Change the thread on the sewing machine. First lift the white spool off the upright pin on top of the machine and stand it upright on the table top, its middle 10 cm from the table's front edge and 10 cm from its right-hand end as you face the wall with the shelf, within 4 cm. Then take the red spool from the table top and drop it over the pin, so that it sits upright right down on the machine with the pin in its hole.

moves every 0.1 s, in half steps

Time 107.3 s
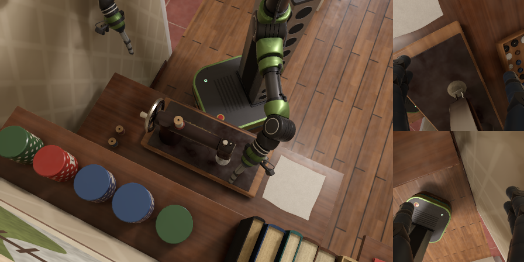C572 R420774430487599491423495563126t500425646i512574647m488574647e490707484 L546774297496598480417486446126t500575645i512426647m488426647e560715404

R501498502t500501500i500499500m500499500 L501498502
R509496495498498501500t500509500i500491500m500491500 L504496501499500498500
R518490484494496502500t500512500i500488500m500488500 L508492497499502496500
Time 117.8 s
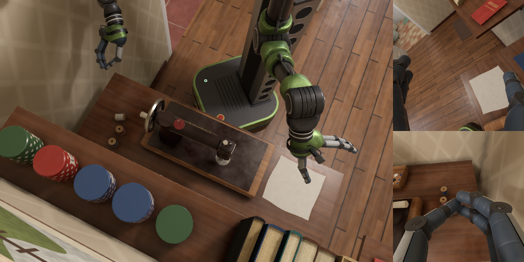C572 R418751389463555425410498543000t500495644i512506646m488505646e495709483 L593715290572561466431552449126t500575645i512426647m488426647e560715393

R499498492504506488500t500480501i500517501m500521501
R496500482508510478500t500472501i500523501m500526501
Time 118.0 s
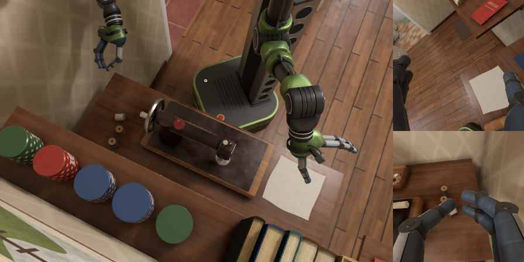C572 R417751388464557426410501544016t500483646i512516647m488516647e495709482 L593715290572561466431552449126t500575645i512426647m488426647e560715393

R494500477511512471500i500520500m500521500
R492500471516516465500t500488500i500513500
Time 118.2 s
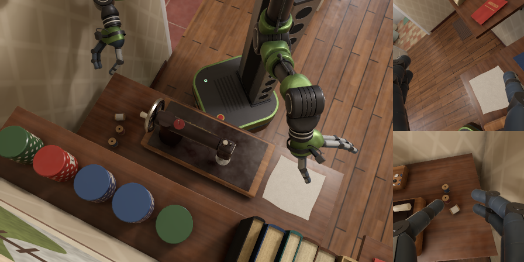C572 R417752386467562429412507547043t500469646i512529647m488530647e493708481 L593715290572561466431552449126t500575645i512426647m488426647e560715393

R494502468517518463500
R493502467519520462500
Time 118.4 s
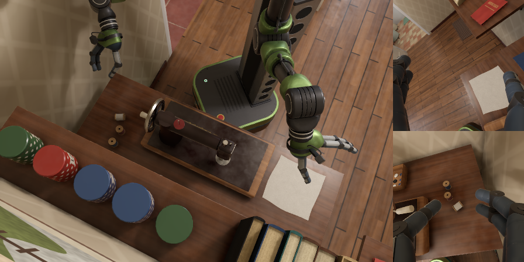C572 R416752383470569434416513552049t500466646i512532647m488532646e490706478 L593715290572561466431552449126t500575645i512426647m488426647e560715393

R494502468519522462500m500501500
R494502470519522462500
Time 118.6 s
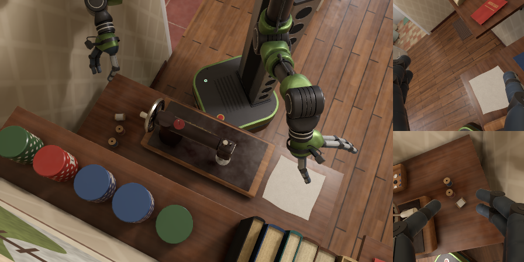C572 R416753380474576440421519558049t500466646i512533647m488533646e487704475 L593715290572561466431552449126t500575645i512426647m488426647e560715393

R494502470519524462500
R494502470519526464500
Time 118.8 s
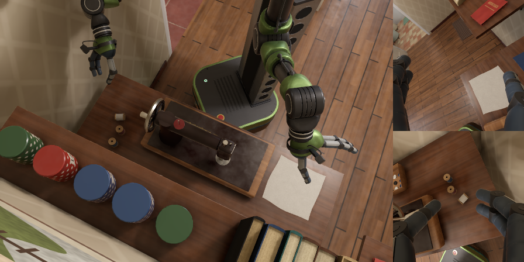C572 R415753378478581446427523564049t500466646i512533647m488533646e484702472 L593715290572561466431552449126t500575645i512426647m488426647e560715393

R495500472519528464500
R497500473518528466500
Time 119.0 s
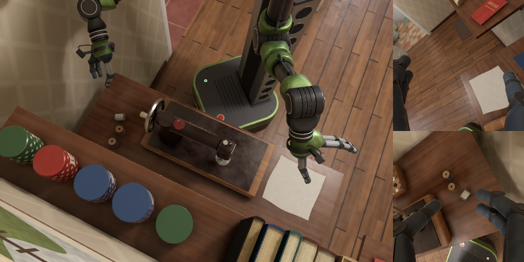C572 R415754376483586452435526571049t500466646i512533647m488533646e482699468 L593715290572561466431552449126t500575645i512426647m488426647e560715393

R497498473518528466500
R499498473518528466500
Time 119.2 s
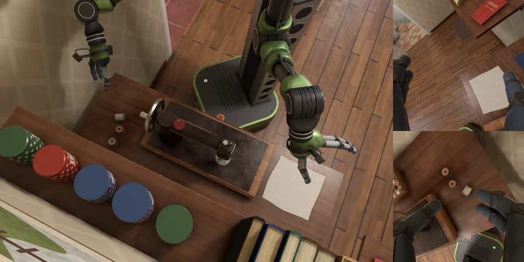C572 R415754373487590458443528577049t500466646i512533647m488533646e479696465 L593715290572561466431552449126t500575645i512426647m488426647e560715393

R497496473518530466500
R500496475519532468500
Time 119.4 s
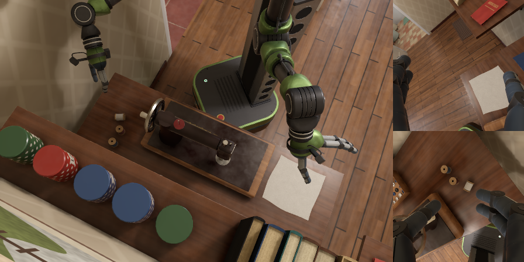C572 R415754371493593463452529583049t500466646i512533647m488533646e477693462 L593715290572561466431552449126t500575645i512426647m488426647e560715393

R500494475518534471500
R501494477518534471500
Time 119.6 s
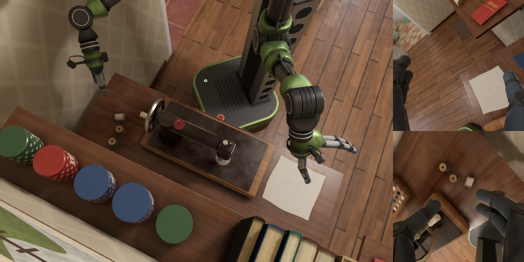C572 R415754369497595469462528588049t500466646i512533647m488533646e475690459 L593715290572561466431552449126t500575645i512426647m488426647e560715393

R501494478516534473500
R503494478516536473500
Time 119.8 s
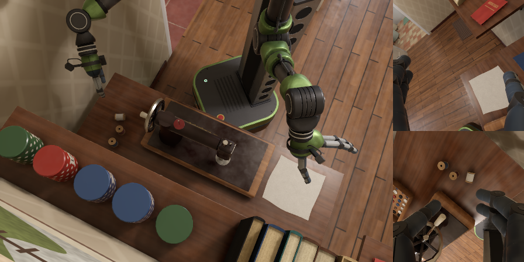C572 R415753367502596474473526593049t500466646i512533647m488533646e473687456 L593715290572561466431552449126t500575645i512426647m488426647e560715393

R501494478516536473500
R502492480515536476500
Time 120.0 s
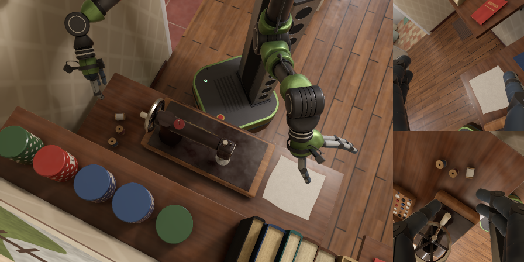C572 R415753366507597478484523596049t500466646i512533647m488533646e471683453 L593715290572561466431552449126t500575645i512426647m488426647e560715393

R502494482512534479500
R504494486509528484500
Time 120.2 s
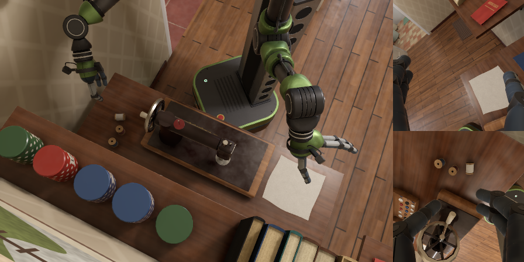C572 R415753364511598480495520598049t500466646i512533647m488533646e470680450 L593715290572561466431552449126t500575645i512426647m488426647e560715393

R504496492507520489500
hold
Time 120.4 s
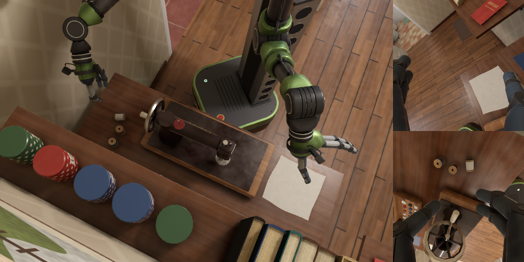C572 R415753363512598482501518598049t500466646i512533647m488533646e469678448 L593715290572561466431552449126t500575645i512426647m488426647e560715393

hold
hold
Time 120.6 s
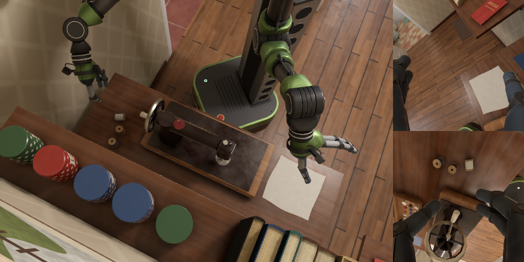C572 R415753363513598482502518598049t500466646i512533647m488533646e469677448 L593715290572561466431552449126t500575645i512426647m488426647e560715393

hold
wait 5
R501504504e497504499 L501506504e499506498
